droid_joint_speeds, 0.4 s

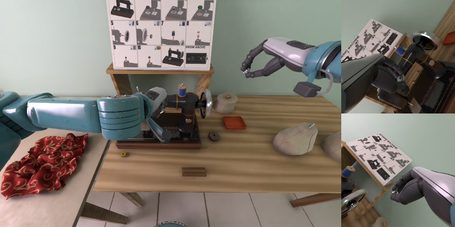R joints 119 77 -90 134 49 -48 58, 534 -233 368, 55 18 -81, 77 26 58, 7, tips 15 34 125, 23 57 126, 7 56 126. L joints 92 29 -81 133 27 -94 73, 494 39 239, 39 0 -92, -86 34 -37, 19, tips 15 -31 124, 24 -65 125, 7 -64 124. Torso joints 225. Base. Head 0 46. Camera 183 0 540, 70 0 -72, 0 -100 0

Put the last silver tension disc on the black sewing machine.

[0.00, 0.00, 0.00, 0.00, 0.00, 0.00, 0.00, 0.94, 0.000, 0.000, 0.000, 0.000, 0.000, 0.000, 0.000, 0.000, 0.000, 0.33, 0.29, 0.51, -0.79, 1.37, 0.34, -0.99, 0.96, 0.000, -0.002, 0.000, -0.002, 0.003, 0.000, 0.000, 0.000, 0.000, 0.000, 0.000, 0.000, 0.000, 0.00, 0.00]
